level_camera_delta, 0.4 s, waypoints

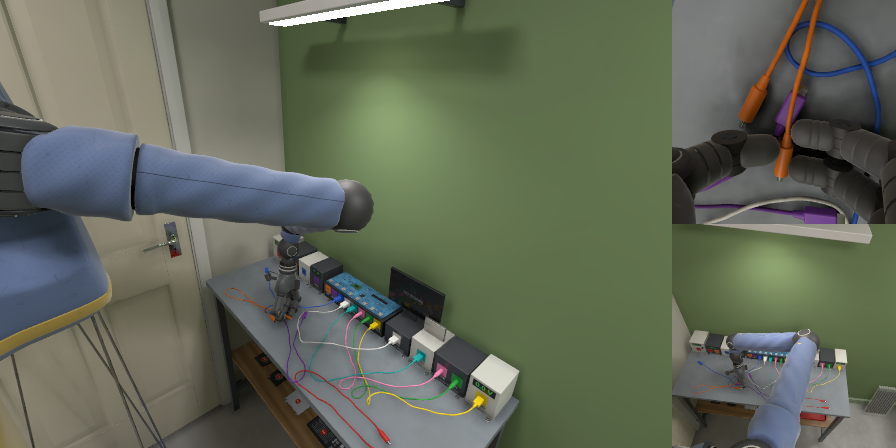R -176 809 966, -8 98 -18, 37 20 91, 7, tips 0 -15 159, 15 14 159, -15 14 159. Base. Camera 814, 1 41 91, 100 -1 0

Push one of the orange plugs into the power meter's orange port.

R499503498499500500493t500518487i500485492m500485492 B500500500
